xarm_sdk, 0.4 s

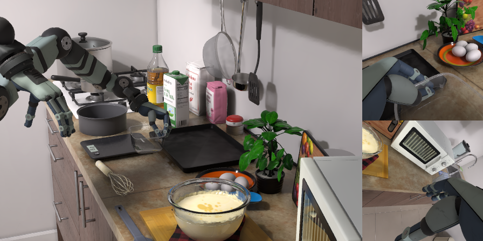R 436 -2 359, 0 0 -100, 100 0 0, 81, tips 13 -10 103, 18 89 104, 3 90 105, -11 90 102. L 356 647 106, 39 -50 -77, -80 -60 -1, 0, tips 13 -34 104, 18 -44 106, 3 -43 105, -10 -40 102. Camera 1136 -904 751, -40 86 -33, 91 42 -1
right.set_servo_cartesian([436.2, -2.2, 359.3, -179.9, 0.1, 90.0])
right.set_gripper_position(850)
right.move_thumb(12.5, -10.3, 103.3)
right.move_index(17.8, 89.0, 104.3)
right.move_middle(3.3, 89.6, 105.3)
right.move_ring(-10.6, 89.9, 102.2)
left.set_servo_cartesian([355.7, 646.8, 105.6, -179.1, -39.3, -53.4])
left.set_gripper_position(0)
left.move_thumb(12.9, -33.8, 104.0)
left.move_index(17.9, -43.9, 105.7)
left.move_middle(3.3, -43.5, 104.6)
left.move_ring(-10.2, -39.9, 101.9)

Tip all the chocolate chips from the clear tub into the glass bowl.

right.set_servo_cartesian([436.1, -1.8, 358.9, -179.9, 0.1, 90.0])
left.set_servo_cartesian([339.0, 662.4, 50.5, -179.6, -41.7, -50.9])
left.move_thumb(13.4, -61.1, 89.1)
left.move_index(15.7, -23.0, 94.9)
left.move_middle(3.4, -42.2, 104.1)
left.move_ring(-9.1, -34.3, 98.9)
